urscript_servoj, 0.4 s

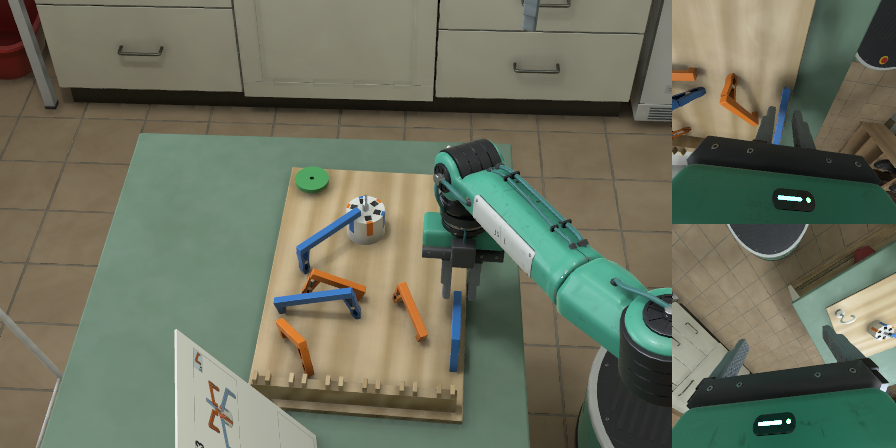R joints 106 17 -85 101 -74 96 -95, 498 20 1118, 0 0 -100, 0 100 0, 110. L joints 82 78 -90 117 80 -90 148, 461 451 912, -4 14 -99, -95 -32 0, 25. Torso joints 618. Camera 193 1358 2032, 31 -62 -72, -90 -42 -3
servoj([1.8430, 0.2939, -1.4919, 1.7570, -1.2856, 1.6745, -1.6532]) # right
rq_move(0) # right
servoj([1.4335, 1.3689, -1.5786, 2.0483, 1.3999, -1.5763, 2.5880]) # left
rq_move(197) # left
set_torso([0.618])

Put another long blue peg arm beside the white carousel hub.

servoj([1.3919, 1.3592, -1.5967, 2.0276, 1.3636, -1.5337, 2.5687]) # left
